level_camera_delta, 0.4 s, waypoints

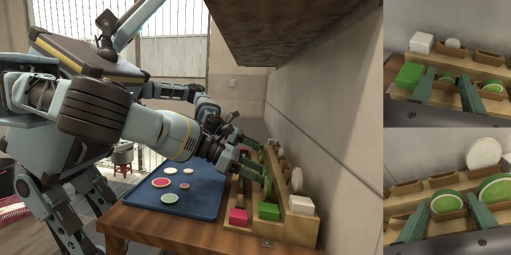R 198 233 511, 91 34 -25, -27 1 -96, 62. L 280 237 806, 90 34 -25, -27 0 -96, 38. Base. Camera 310, 1 21 98, 100 -3 0

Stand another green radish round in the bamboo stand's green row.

R493497502500500500500 L492496501 B500500500
